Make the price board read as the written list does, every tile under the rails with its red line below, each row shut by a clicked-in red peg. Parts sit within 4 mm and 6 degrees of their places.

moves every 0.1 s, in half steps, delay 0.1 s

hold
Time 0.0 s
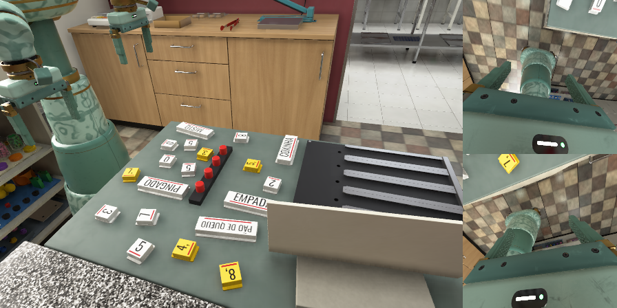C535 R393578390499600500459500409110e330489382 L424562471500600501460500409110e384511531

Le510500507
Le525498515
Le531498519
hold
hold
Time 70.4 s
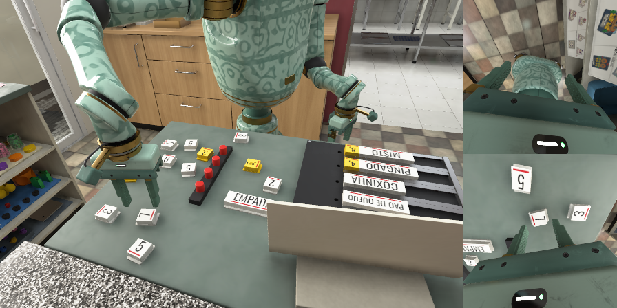C535 R449602352500600500400500507050e423520415 L588648460500600501430500428110e578599531

R502542499
R500530500
R500516500500500500460
R501508502500500500460
R501504502500500500462
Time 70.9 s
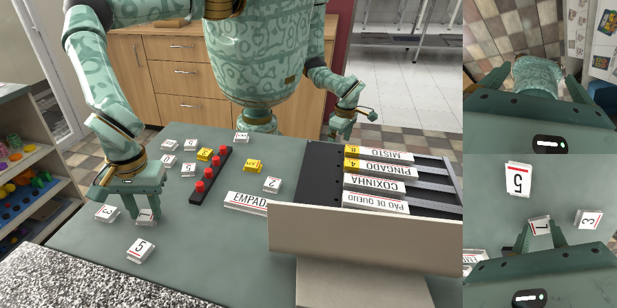C535 R449610352500600500400500507033e425521411 L588648460500600501430500428110e578599531

hold
R500504500
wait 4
R500484500
R503464501e488498517
R514452507500496500500e485502520
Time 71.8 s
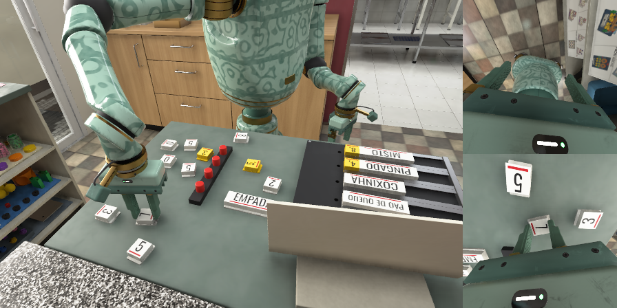C535 R449609352500600500400500507033e425521411 L588648460500600501430500428110e578599531

R531452514500488500500e490496516
R559460528500480500500e493494510
R585472540500472500500
R605484546500464500500
R615494553502462499500
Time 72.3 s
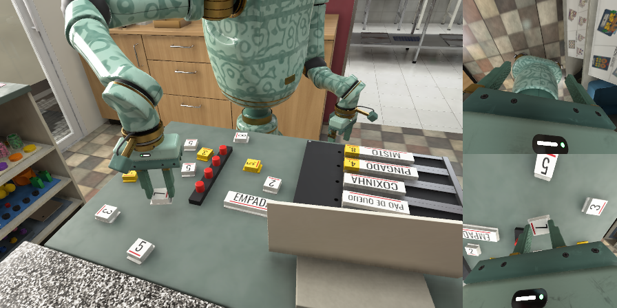C535 R461599357500600499400500494033e423520414 L588648460500600501430500428110e578599531

R617498554502462499500
R617500554502460499500
R617500554500460500500
R617498554500460500500
R617498554500460500500
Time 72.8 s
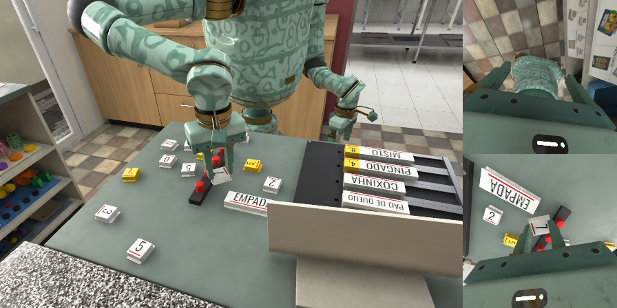C535 R491598370500600500409500460033e431522404 L588648460500600501430500428110e578599531

R617498554501460497500
R617498554501462497500e588516442
R619498553500462500500
R619498553500460500500
R616500554500460500500
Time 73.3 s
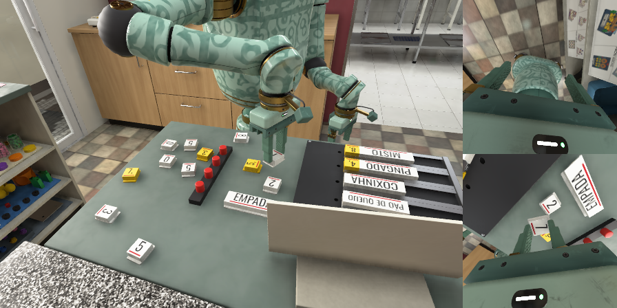C535 R523598384500600500429500430033e452526389 L588648460500600501430500428110e578599531

R616498554499460498500
R615498553499462498500
R603504547501466497500
R587508539502470499500
R559512528499480498500
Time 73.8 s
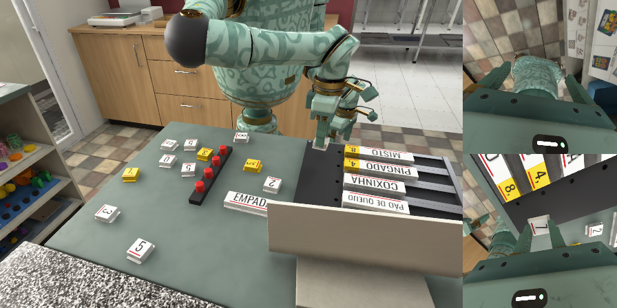C535 R552598397500600500457500410033e483530381 L588648460500600501430500428110e578599531

R536510516499488498500
R517506508
hold
hold
hold
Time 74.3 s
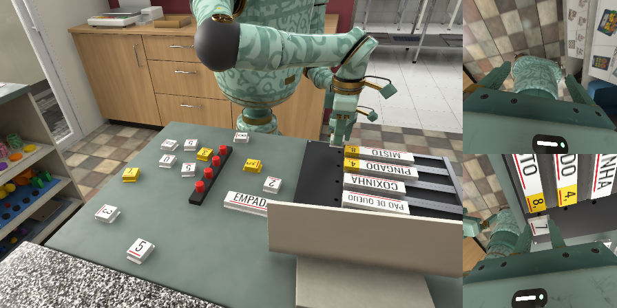C535 R562600401500600500467500406033e493532381 L588648460500600501430500428110e578599531

R498500501
hold
R497500499
R497500499
R498500501
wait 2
R502510499
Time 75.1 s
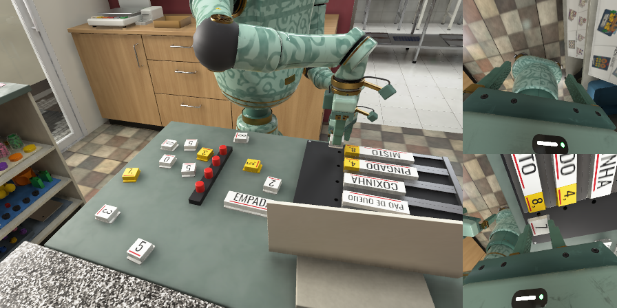C535 R561601401500600500467500406033e493532381 L588648460500600501430500428110e578599531

R502520499
R503526501
R504526498
R502520499
R502512499
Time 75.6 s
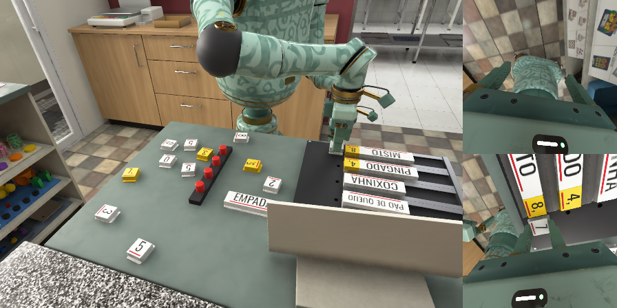C535 R562606401500600500467500406033e494535382 L588648460500600501430500428110e578599531

R506504499
R514502496
R529502491
R538502487498500501500
R536502488
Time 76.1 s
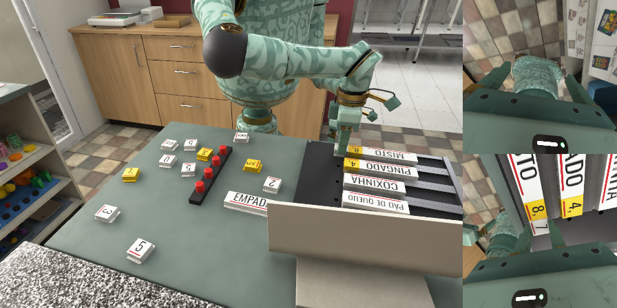C535 R566607400500600500467500406033e496536382 L588648460500600501430500428110e578599531

R527502492
R514502496
R505502497500500500517
hold
hold
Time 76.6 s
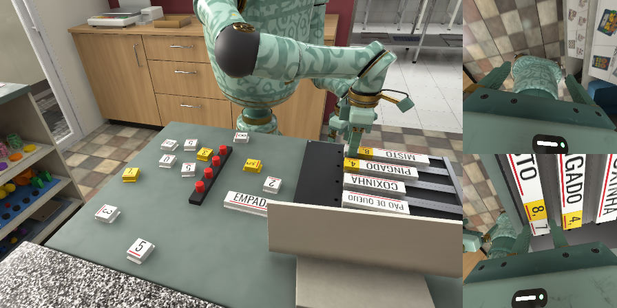C535 R571607398499600500467500406049e502537383 L588648460500600501430500428110e578599531

hold
hold
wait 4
R500496500
hold
hold
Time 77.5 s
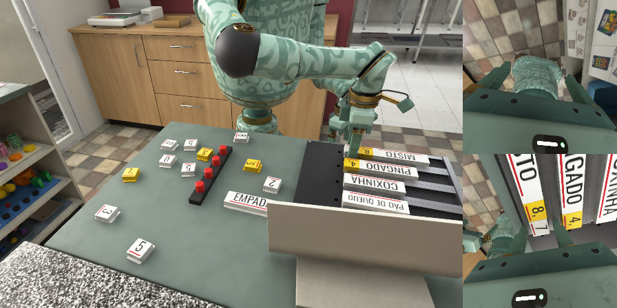C535 R571607398500600500467500406050e502537383 L588648460500600501430500428110e578599531

hold
R498480501
R497462499
R486456493
R469464486
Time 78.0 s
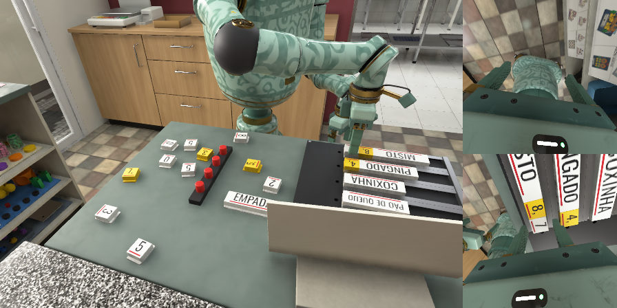C535 R571603398500600500467500406050e501534383 L588648460500600501430500428110e578599531

R442478470500502500500
R417492455
R399500443500504500500
R391500440
R387500438501504502500
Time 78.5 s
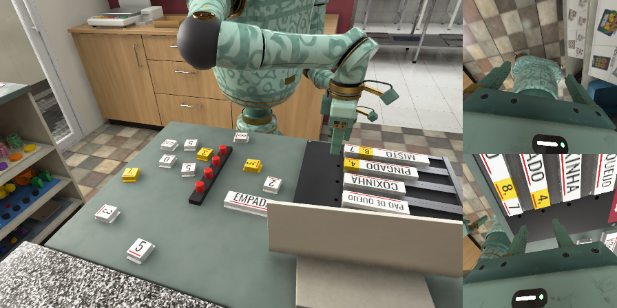C535 R554598388500600499466500406050e483531381 L588648460500600501430500428110e578599531

R385500437501504502500
R387500438501504502500
R386500438
R388500439500504500500
R387498438498504501500
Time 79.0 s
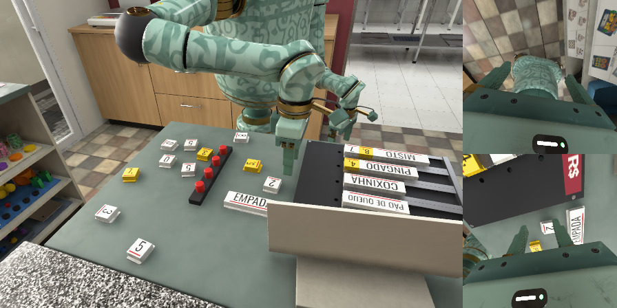C535 R524598372500600500463500407050e455528388 L588648460500600501430500428110e578599531

R387500438499504503500
R387500438
R387500438500504500500
R387498438500504500500
R385498437498504501500
